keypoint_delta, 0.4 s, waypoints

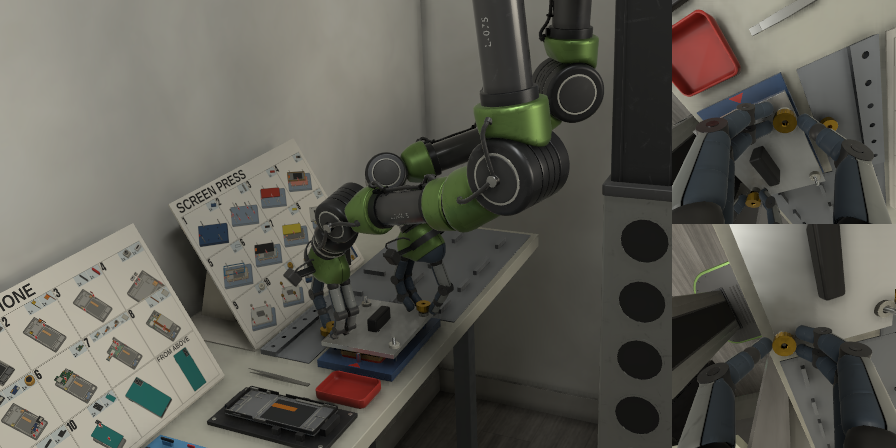R 97 733 1489, -1 100 0, -75 0 66, 25, tips 0 -22 146, 12 21 147, -12 20 147. L -62 734 1433, 0 100 -1, -53 1 85, 26, tips 0 23 145, 12 -20 146, -12 -19 146. Base. Camera 1599, -3 36 93, 100 8 0

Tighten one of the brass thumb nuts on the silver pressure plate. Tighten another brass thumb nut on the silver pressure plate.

R499500500480500510524501491t500509497i500492498m500491498 L501499499513500503484501502t500501500i500507501m500506501 B501500500
